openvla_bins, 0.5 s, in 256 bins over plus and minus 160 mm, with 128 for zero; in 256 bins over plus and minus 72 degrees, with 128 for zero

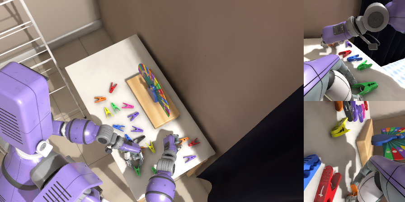R 129 204 1486, 63 0 78, -41 -85 33, 11, tips 15 28 124, 16 65 125, 6 44 72, -10 40 64. L -76 302 1440, 15 88 45, -96 23 -13, 11, tips 16 -28 124, 16 -65 125, 6 -44 72, -10 -40 64. Base. Camera 1462, 3 -38 -93

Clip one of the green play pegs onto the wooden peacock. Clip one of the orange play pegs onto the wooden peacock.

128 115 101 126 126 133 0 127 127 128 128 128 128 128 128 124 128 129 125 127 106 108 129 128 127 0 128 128 129 127 127 129 128 128 124 128 128 124 128 128 128
